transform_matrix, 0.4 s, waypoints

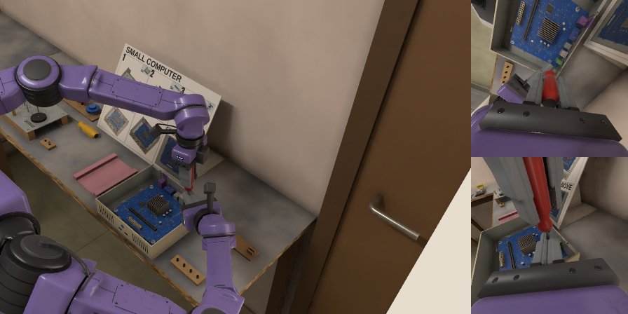R 543 -112 88, 40 86 -32, 91 -42 0, 4. L 544 -112 159, 0 0 -100, 96 29 -1, 27. Base. Camera -56 -701 974, 60 45 -66, 65 -75 8
right matrix: 0.130 0.908 0.397 0.543 0.289 -0.418 0.861 -0.112 0.949 0.003 -0.317 0.088; gripper: 0.004
left matrix: -0.286 0.958 -0.004 0.544 0.958 0.286 -0.005 -0.112 -0.003 -0.006 -1.000 0.159; gripper: 0.027
base: 0.000 0.000 0.000

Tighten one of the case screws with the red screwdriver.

right matrix: 0.132 0.909 0.396 0.543 0.286 -0.417 0.862 -0.112 0.949 0.000 -0.315 0.089; gripper: 0.006
left matrix: -0.177 0.984 -0.003 0.544 0.984 0.177 -0.005 -0.111 -0.004 -0.004 -1.000 0.159; gripper: 0.012
